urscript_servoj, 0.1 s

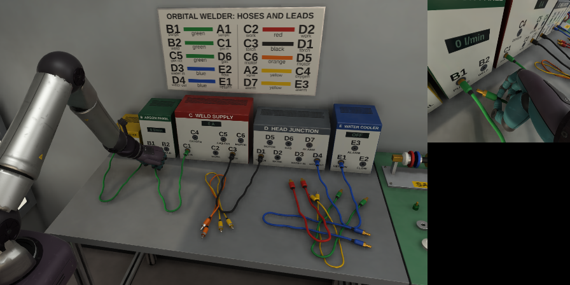R joints 7 56 7 92 76 -28 -16, 674 -77 19, 37 18 -91, 42 -91 -1, 0, tips 18 35 107, 19 55 108, 7 44 68, -10 41 60, -21 41 54. Torso joints 687. Base. Camera -316 -541 761, 83 19 -53, 20 -98 -5
servoj([0.1305, 0.9777, 0.1304, 1.6033, 1.3239, -0.4830, -0.2788])
rq_move(255)
set_thumb([0.018, 0.035, 0.107])
set_index([0.019, 0.055, 0.108])
set_middle([0.007, 0.044, 0.068])
set_ring([-0.010, 0.041, 0.060])
set_little([-0.021, 0.041, 0.054])
set_torso([0.687])
set_base([0.000, 0.000, 0.0000])

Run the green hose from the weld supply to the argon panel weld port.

servoj([0.1068, 0.9851, 0.1385, 1.5831, 1.4527, -0.5747, -0.2744])
set_thumb([0.018, 0.038, 0.105])
set_index([0.020, 0.051, 0.106])
set_ring([-0.010, 0.042, 0.059])
set_base([0.000, 0.000, 0.0001])
